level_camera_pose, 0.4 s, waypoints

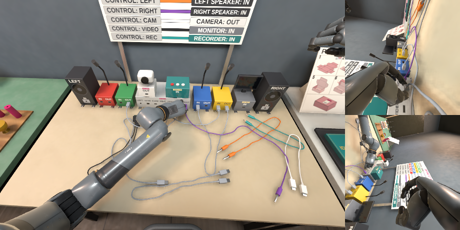R 395 207 402, 2 69 72, -93 -26 27, 9, tips 17 28 108, 25 64 109, 6 44 75, -13 40 67. L 25 559 502, 4 68 73, -95 26 -19, 2, tips 16 -33 123, 25 -59 125, 6 -45 63, -14 -43 56. Base. Head 0 50. Camera 600, 0 77 64, 100 0 0
R599552351502569572407474527009t500500500i500500500m500500500r500500500 L506640375504568573405526481002t500500500i500500500m500500500r500500500 B500500500 E500500

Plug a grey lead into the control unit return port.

Ri499500500r500500499 L507640378507564577405529485000t502486496i499512495
